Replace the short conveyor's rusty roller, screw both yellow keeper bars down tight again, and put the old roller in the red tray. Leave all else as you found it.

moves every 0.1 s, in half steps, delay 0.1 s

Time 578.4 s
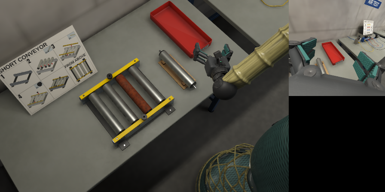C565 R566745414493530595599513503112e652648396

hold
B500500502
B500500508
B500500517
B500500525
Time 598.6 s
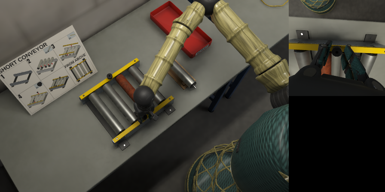C565 R497817365500600500403500476039e564725460

R500500500500602500500e499490497
R501500498498602499500
R501500498498604499500
R500498500500602500500e501490498
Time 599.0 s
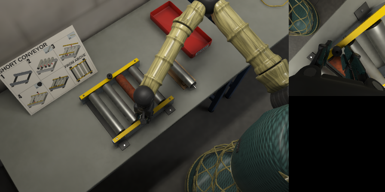C565 R497817365501600500414500551039e564722459

R498498499500602500500
R498500499500602500500
R500500500500602500500
R501500498500602500500e499488494
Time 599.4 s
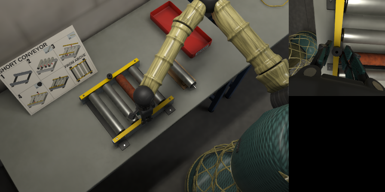C565 R497817365500600500475500597039e563719458

R501498498500602500500
R500500500500602500500
R500500500500604500500e499486494
R499500497500604500500
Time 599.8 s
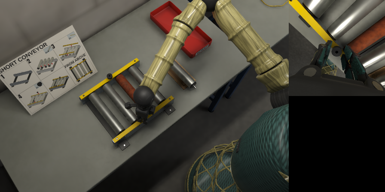C565 R497817365500600500550499586039e563716456

R498498499498602499500
R500498500500602500500
R501500498500602500500e500482493
R501500498500564500461
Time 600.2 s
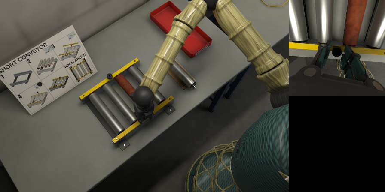C565 R497817365500600500596500526039e563712454

R500500500500482500500
R500500500500420500500
R500498500500400500500e502522511
R500498500500396500500
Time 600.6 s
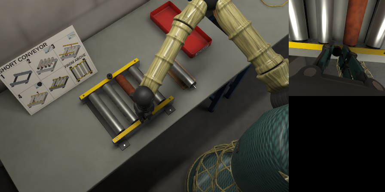C565 R497817365500600500579499561025e563714455

R500498500499396502500
R501498498501396503500
R501498498502396501500e502520508
R500498500500398500500
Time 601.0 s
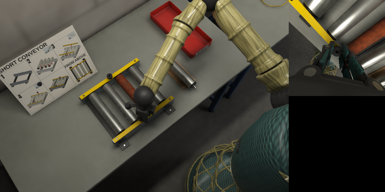C565 R497817365500600500512500599025e563718457

R500498500500398500500
R500498500502396501500
R500498500500396500500
R500498500500398500500e499516504
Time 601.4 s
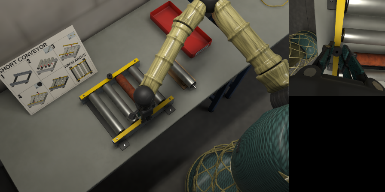C565 R497817365500600500439500579025e564721458

R501498498502398501500
R500498500502396501500
R500498500502398501500e501514506
R500498500502398501500
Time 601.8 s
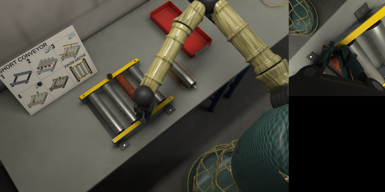C565 R497817365501600500401501513025e564724459

R500498500501398503500
R500498500501396503500
R500498500502398501500e503514507
R500498500502398501500
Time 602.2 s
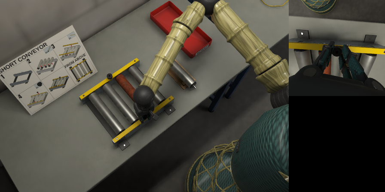C565 R497816365500600500420500440025e564727460

R500498500500396500500
R500498500500396500500
R500498500501398503500
R500498500502398501500e503514507
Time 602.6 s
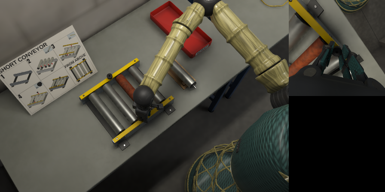C565 R497816365500600500485500401025e564728461

R500498500500396500500
R500498500500398500500
R500500500502400501500
R500500500502432501500
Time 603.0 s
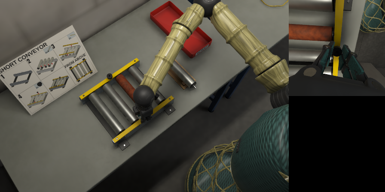C565 R497816365500600500558500419025e564731461

R500500500500474500500
hold
hold
R500500500500544500514e500500500
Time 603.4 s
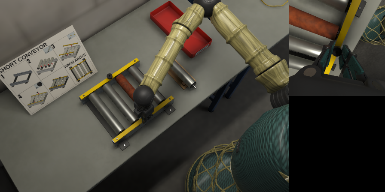C565 R497816365500600500567500426025e564731461

R500500500500586500500
R500500500500600500500
R501498498500602500500e499492497
R501498498500602500500
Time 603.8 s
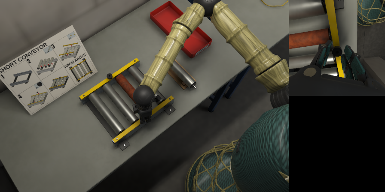C565 R497816365500600500503500400039e564729461

R500500500500604500500
R500500500500602500500e499492497
R501498498500602500500
R501498498498602499500
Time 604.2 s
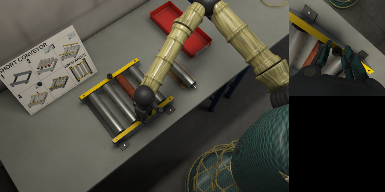C565 R497816365500600500432500427039e564727460

R498500499498602499500e498492496
R498500499500602500500
R500500500500604500500e499492497
R501498498500604500500
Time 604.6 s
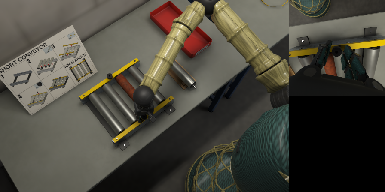C565 R497816365500600500400500495039e564725460

R501500498498602499500
R500500500498602499500e501490498
R500500500500602500500
R500498500500602500500
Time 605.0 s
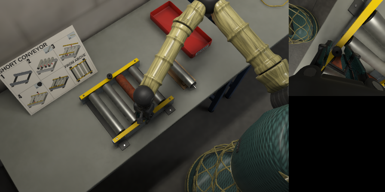C565 R497817365500600500426500567039e564722459

R500498500500604500500e501488496
R500500500500602500500
R500500500500602500500
R499498497500602500500e497486493
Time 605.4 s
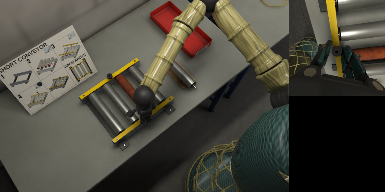C565 R497816366500600500494500600039e564718457

R501498496500602500500
R501500498498602499500
R500500500498604499500
R500498500500604500500e501486496
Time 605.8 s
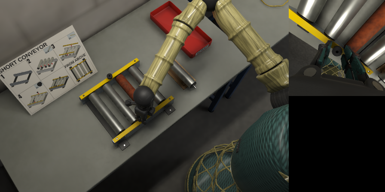C565 R497816365500600500566500575039e563715456

R500500500500602500500
R500500500500602500500
R500500500500564500461
R501498498500482500500
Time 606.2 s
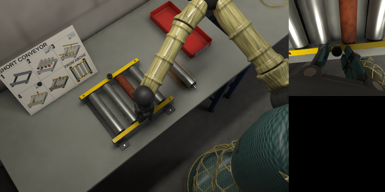C565 R497816365500600500598500518038e563711454

R501500498500420500500e500520507
R500500500500400500500
R500500500500394500500
R500500500502394501500
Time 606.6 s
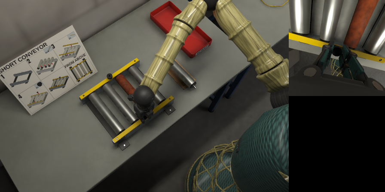C565 R497816365500600500565500576025e563715456

R500500500502398501500e500522510
R500500500500398500500
R500500500500398500500
R500500500502396501500
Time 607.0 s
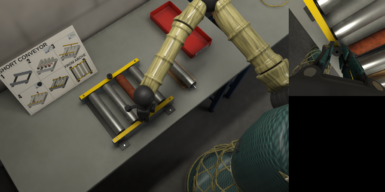C565 R497816365500600500493500600025e564719458

R500500500502396501500e501516506
R500500500502398501500
R500500500502398501500
R500500500502398501500
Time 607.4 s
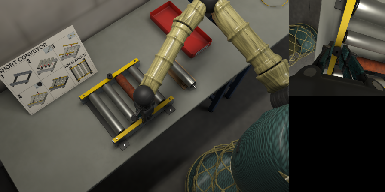C565 R497816365500600500425500566025e564722459

R500500500502398501500e499518504
R500500500502398501500
R500500500500396500500
R500500500502396501500
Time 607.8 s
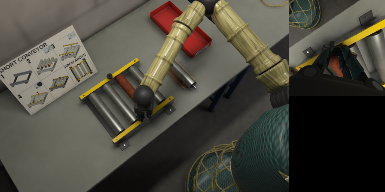C565 R497816365501600500400501495025e564725460

R500500500501396503500e501514503
R500500500499398502500
R500500500500398500500
R500500500502396501500
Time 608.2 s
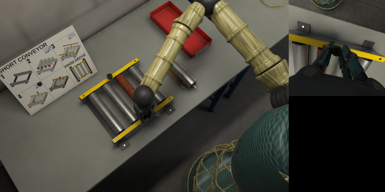C565 R497816365501600500433500426025e564727460

R500500500501396503500e501514503
R500500500500398500500
R500500500500396500500
R500500500502396501500e501510503
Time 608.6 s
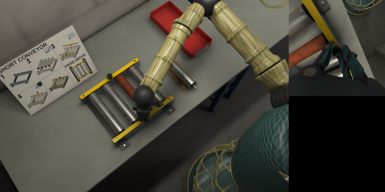C565 R497816365500600500505500400025e564729461

R500500500502398501500
R500500500500400500500
R500500500500434500500
R500500500500474500500
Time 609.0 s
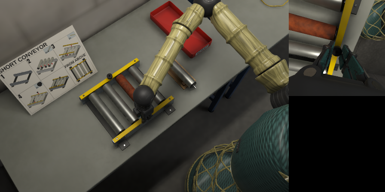C565 R497816365500600500566500424025e564731461

hold
hold
R500500500500544500514e500500500
R500500500500586500500
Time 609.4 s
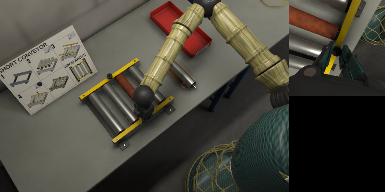C565 R497816365500600500557500418030e564731461

R501500498500600500500e502494501
R501498498500604500500
R500498500500604500500
R500500500500602500500e499492497
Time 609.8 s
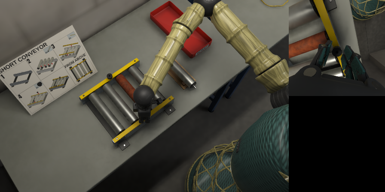C565 R497816365500600500483500401039e564728461

R501500498500602500500
R501500498500604500500
R498498499500604500500e502492501
R498500499498602499500
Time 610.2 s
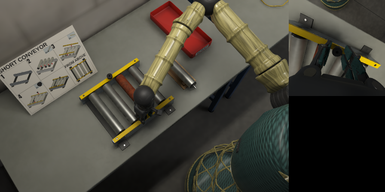C565 R497816365500600501419500442039e564726460

R500500500498602499500
R500500500500602500500
R501498498500602500500e501490498
R501498498500602500500
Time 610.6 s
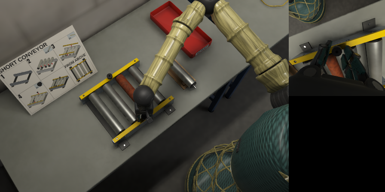C565 R497816365500600500401500515039e564724459

R500500500500602500500
R500500500500602500500e501490498
R501500498500602500500
R500500500500602500500
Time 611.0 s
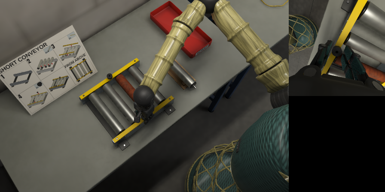C565 R497816365500600500440500580039e564721458

R498498499500602500500
R499498497500602500500e499490497
R501498498499602502500
R500500500497604501500
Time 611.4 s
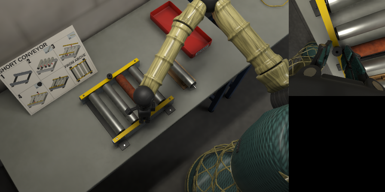C565 R497816365500600500514500599039e564718457

R500500500498602499500
R501500498501602498500e497484491
R499500497500602500500
R500500500500602500500
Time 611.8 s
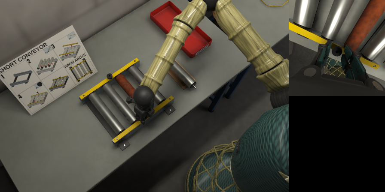C565 R497816365500600500579500561039e563714456

R500498500500602500500
R498498499500564500461e499492497
R501500498500482500500
R502502501500420500500
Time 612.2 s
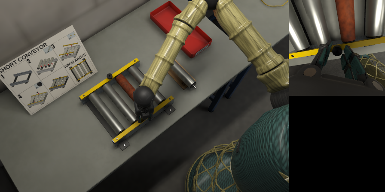C565 R497816365500600500596500528027e563712455

R498500499500398500500
R500500500500396500500
R500500500500396500500e502524511
R500500500500396500500
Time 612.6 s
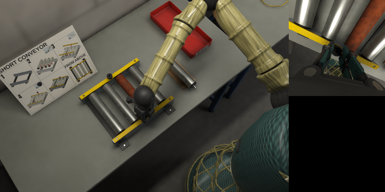C565 R497816365500600500550500587025e564716457

R500500500500396500500
R501500498502398501500
R501500498502398501500e502518508
R500500500500398500500
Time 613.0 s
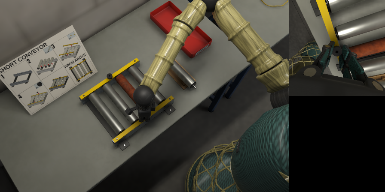C565 R497816365500600500474500596025e564720458

R500500500500398500500
R500500500502398501500
R500500500502396501500e501516506
R500500500502396501500
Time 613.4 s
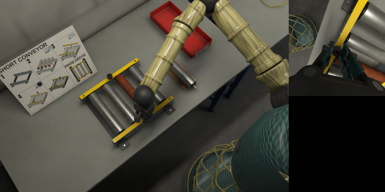C565 R497816365500600500413500550025e564723459

R500500500500398500500
R500500500502398501500
R500500500501398503500e503516507
R500498500500398500500
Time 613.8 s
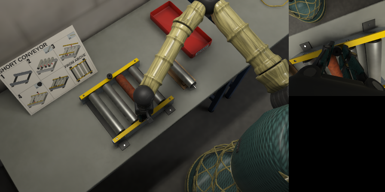C565 R497816365500600500403500475025e564725460

R500498500500396500500
R500496500499396502500
R500496500502396501500e501510503
R500496500502398501500
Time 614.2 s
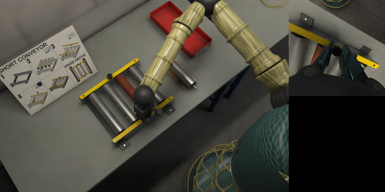C565 R497816365500600500449500414025e564728460

R500494500500398500500
R500494500500398500500e502508504
R501496498499398502500
R501498498501398503500
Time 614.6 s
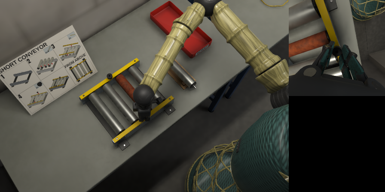C565 R497815365500600500524500403025e564730461

R500498500502400501500e499512502
R500498500501432498500
R500500500500472500500
hold
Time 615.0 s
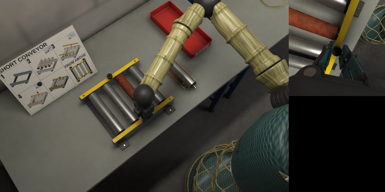C565 R497815365500600500568500426025e564731462

hold
hold
hold
R501490498500502500500
R499478497501506503500
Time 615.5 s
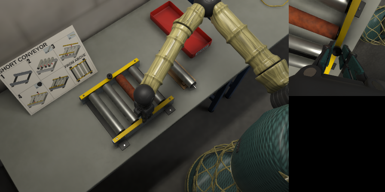C565 R497815365500600500568500426025e565731462

R491464496499524509500
R480458491496544517500
R453464480493562524500
R424476470489576531500e476492479
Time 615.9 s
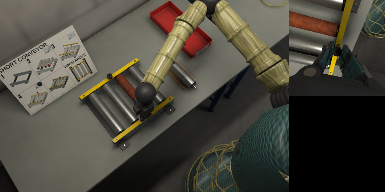C565 R494807364490600499548504412025e565726461

R407486463483580532500e466506475
R402492459477582530500e458514469
R402494459474580524500e452522464
R402498459471578517500
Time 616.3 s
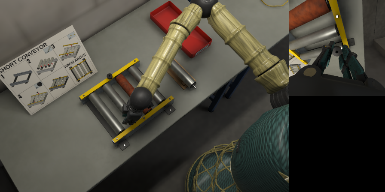C565 R474804356469595499489495401025e556728454

R402502459471580507500
R405504459471580497500
R407508458472582488500e430528425
R411518461473584479500e431538421
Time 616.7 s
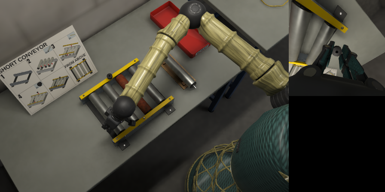C565 R453804347467594499435476428025e542733440

R420536465475588476500
R436554473480592476500
R462576484486592478500
R484590491489588478500
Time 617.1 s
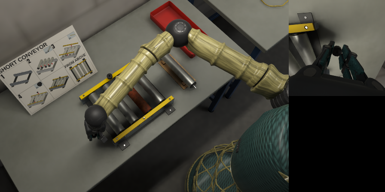C565 R437814340485599500402485490025e530742423

R495586497494574481500
R500572500497558483500e485550475
R501554498500538490500e490538486
R500536500501522496500
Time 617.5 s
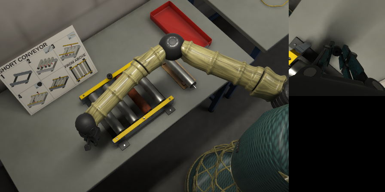C565 R436831340499600500409499540025e526752417

R500522500499512497500
R501514498
R501508498
R500502500500500500521
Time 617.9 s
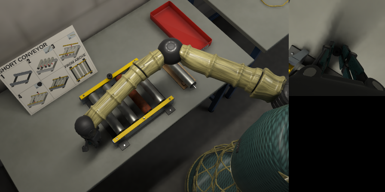C565 R436836339500600500412500547025e526754416

hold
R501498498
hold
hold
